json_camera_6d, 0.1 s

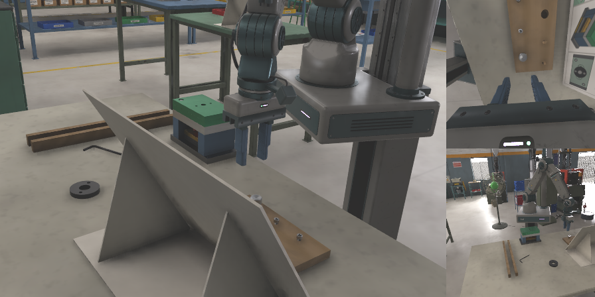R 55 13 867, -3 91 41, -82 21 -53, 40. Base. Camera 1294, 3 -91 -40
{"arm": {"position": [0.055, 0.013, 0.867], "rotation": [0.572, 0.352, -0.741, -0.819, 0.208, -0.534], "gripper": 0.040}, "base": [0.000, 0.000, 0.000]}

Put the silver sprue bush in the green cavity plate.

{"arm": {"position": [0.062, 0.047, 0.855], "rotation": [0.573, 0.349, -0.742, -0.819, 0.205, -0.536], "gripper": 0.040}, "base": [0.000, 0.000, 0.000]}
